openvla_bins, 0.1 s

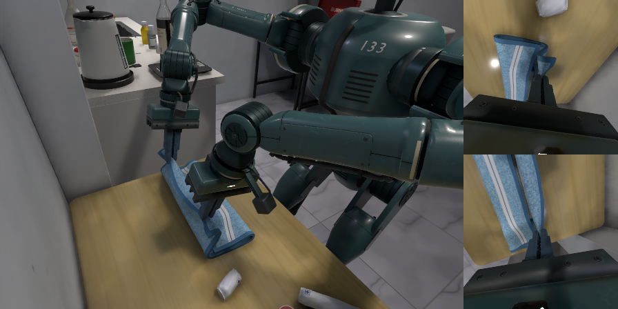R -147 2 653, -15 93 35, -84 7 -54, 4. L -47 107 512, -34 70 63, -84 8 -54, 3. Base. Camera 475, 4 -82 -57

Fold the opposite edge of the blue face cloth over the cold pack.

135 130 135 122 126 129 2 136 129 135 125 125 131 3 128 128 128
